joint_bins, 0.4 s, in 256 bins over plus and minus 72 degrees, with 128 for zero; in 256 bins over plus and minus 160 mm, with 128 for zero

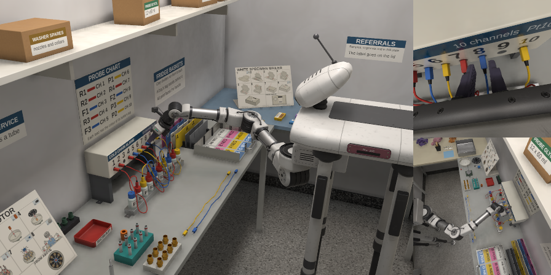R joints 48 105 -87 73 -95 63 29, 972 -110 1051, 62 0 -79, 0 -100 0, 24. Torso joints 598. Base. Camera 18 1495 1934, 34 -84 -43, -93 -38 0

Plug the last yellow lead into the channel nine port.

143 130 141 154 140 130 116 56 128 128 128 128
